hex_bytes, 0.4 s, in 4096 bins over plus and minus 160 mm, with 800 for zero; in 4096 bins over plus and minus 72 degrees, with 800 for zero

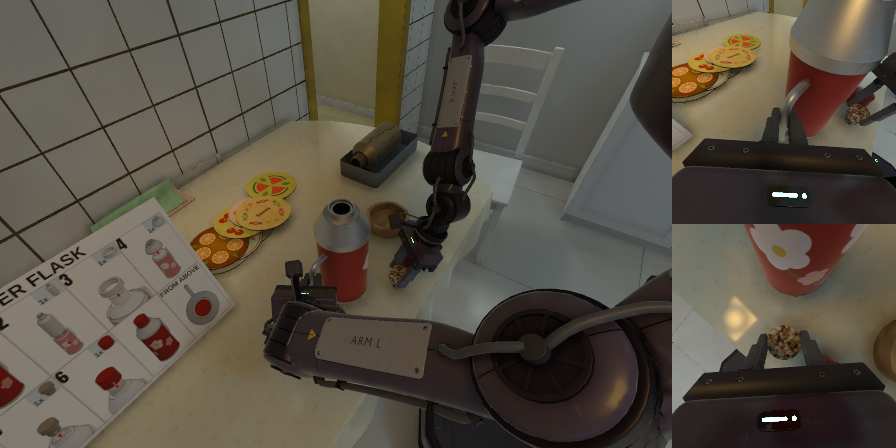R 121 641 491, -39 92 -7, -19 0 98, 46. L -70 562 419, 5 47 88, 100 0 -6, 11. Base. Camera 689, -3 70 72, 100 4 0

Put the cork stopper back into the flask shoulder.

9B681B4A97FC7FE80DAC5800800800800800800FFF800800800
